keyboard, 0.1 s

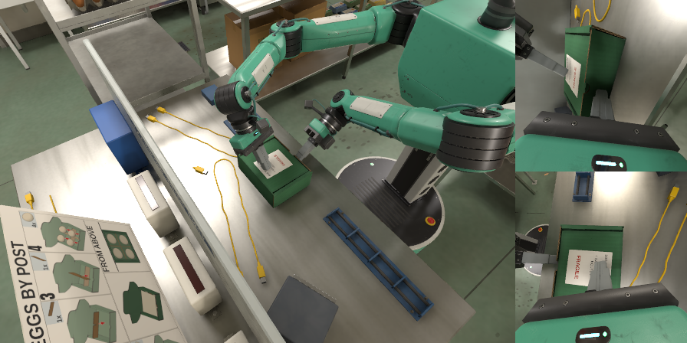R 11 643 492, 38 86 -33, -66 0 -75, 0. L 109 687 548, -67 55 -50, 44 83 34, 0. Base. Camera 726, -2 81 59, 100 2 0

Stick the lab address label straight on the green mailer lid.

R> d2 f1 w2 z4 L> z3
